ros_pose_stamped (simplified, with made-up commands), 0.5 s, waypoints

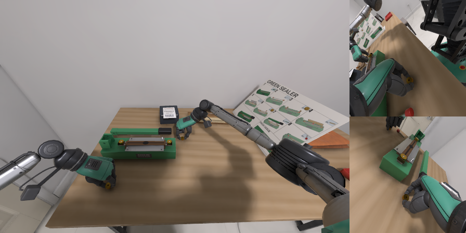R 577 -162 19, -1 0 -100, 18 98 0, 6, tips 14 32 124, 17 60 126, 7 45 63, -10 43 56, -22 42 51. L 393 175 19, 0 0 -100, 17 99 0, 5, tips 16 -33 124, 15 -61 125, 7 -45 63, -10 -42 56, -22 -42 51. Base. Head -12 29. Camera 152 -18 495, 78 -18 -60, -20 -98 3
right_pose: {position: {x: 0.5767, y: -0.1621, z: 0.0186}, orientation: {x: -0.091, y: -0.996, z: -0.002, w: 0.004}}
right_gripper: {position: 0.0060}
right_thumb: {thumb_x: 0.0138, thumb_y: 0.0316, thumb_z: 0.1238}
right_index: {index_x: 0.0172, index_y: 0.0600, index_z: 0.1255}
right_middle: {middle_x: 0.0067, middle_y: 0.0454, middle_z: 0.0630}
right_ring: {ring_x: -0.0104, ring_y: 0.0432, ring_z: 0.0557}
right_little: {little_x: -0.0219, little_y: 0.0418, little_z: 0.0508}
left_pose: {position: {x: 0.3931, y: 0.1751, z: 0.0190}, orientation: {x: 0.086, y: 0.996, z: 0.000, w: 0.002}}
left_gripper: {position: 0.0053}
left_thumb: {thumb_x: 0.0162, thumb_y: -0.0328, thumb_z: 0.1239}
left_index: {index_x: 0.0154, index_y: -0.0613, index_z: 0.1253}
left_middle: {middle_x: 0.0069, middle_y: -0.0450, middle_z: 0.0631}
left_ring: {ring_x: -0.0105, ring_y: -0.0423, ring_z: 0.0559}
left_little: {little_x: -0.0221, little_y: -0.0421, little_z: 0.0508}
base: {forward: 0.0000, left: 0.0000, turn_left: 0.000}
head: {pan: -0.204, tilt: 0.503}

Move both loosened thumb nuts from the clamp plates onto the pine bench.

right_pose: {position: {x: 0.5767, y: -0.1621, z: 0.0126}, orientation: {x: -0.090, y: -0.996, z: -0.001, w: 0.004}}
right_gripper: {position: 0.0000}
right_thumb: {thumb_x: 0.0188, thumb_y: 0.0496, thumb_z: 0.1178}
right_index: {index_x: 0.0185, index_y: 0.0407, index_z: 0.1180}
right_middle: {middle_x: 0.0068, middle_y: 0.0454, middle_z: 0.0630}
right_ring: {ring_x: -0.0106, ring_y: 0.0435, ring_z: 0.0555}
right_little: {little_x: -0.0214, little_y: 0.0412, little_z: 0.0509}
left_pose: {position: {x: 0.3931, y: 0.1751, z: 0.0150}, orientation: {x: 0.087, y: 0.996, z: 0.000, w: 0.002}}
left_gripper: {position: 0.0000}
left_thumb: {thumb_x: 0.0182, thumb_y: -0.0515, thumb_z: 0.1170}
left_index: {index_x: 0.0186, index_y: -0.0417, index_z: 0.1178}
left_ring: {ring_x: -0.0098, ring_y: -0.0419, ring_z: 0.0564}
left_little: {little_x: -0.0217, little_y: -0.0420, little_z: 0.0507}
base: {forward: 0.0002, left: 0.0005, turn_left: 0.000}
